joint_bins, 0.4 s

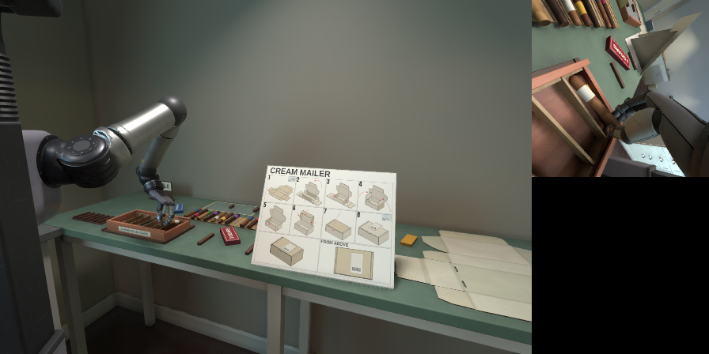R joints 128 35 22 111 117 82 -20, 353 -248 57, -23 13 -96, -51 -86 0, 11, tips 12 28 105, 20 52 105, 6 52 105, -8 36 48. Torso joints 794. Base. Camera -616 -473 411, 97 -14 -20, -14 -99 1

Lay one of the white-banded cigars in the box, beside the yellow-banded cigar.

122 127 128 125 126 125 128 49 127 120 130 129 133 129 129 133 129 128 128 128 128 128 128 128
